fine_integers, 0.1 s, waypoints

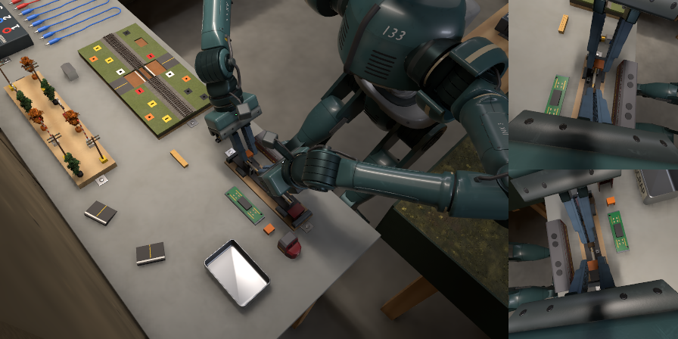R 470 53 70, -8 49 -87, 98 18 1, 18. L 458 111 57, 10 -61 -78, -99 -17 0, 4. Camera 745 473 789, -31 -44 -84, -85 53 4
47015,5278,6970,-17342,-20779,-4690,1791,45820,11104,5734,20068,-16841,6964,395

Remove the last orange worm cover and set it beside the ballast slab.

48204,5360,6477,-17337,-20783,-4679,966,45774,11313,6341,20101,-16877,6863,2994
